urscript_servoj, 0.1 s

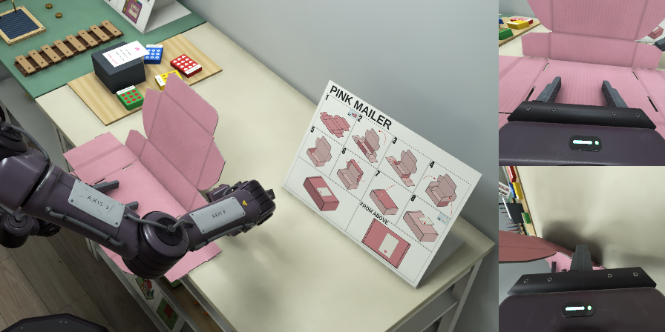R joints 41 40 -62 58 -55 21 95, 517 -169 838, 9 73 -68, 1 -68 -73, 0. L joints -10 8 -66 74 65 0 23, 378 20 816, 95 1 -31, 1 -100 0, 80. Torso joints 846. Base. Camera -63 -1048 2090, 43 54 -73, 78 -62 0
servoj([0.7207, 0.6954, -1.0859, 1.0205, -0.9668, 0.3681, 1.6534]) # right
rq_move(255) # right
servoj([-0.1828, 0.1360, -1.1525, 1.2891, 1.1309, -0.0085, 0.3996]) # left
rq_move(71) # left
set_torso([0.846])
set_base([0.000, 0.000, 0.0000])

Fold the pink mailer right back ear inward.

servoj([0.6139, 0.7983, -1.0238, 1.2277, -0.9108, 0.2753, 1.7175]) # right
rq_move(254) # right
servoj([-0.1856, 0.1432, -1.1459, 1.2891, 1.1063, -0.0380, 0.4088]) # left
set_torso([0.845])
set_base([0.000, 0.000, -0.0003])
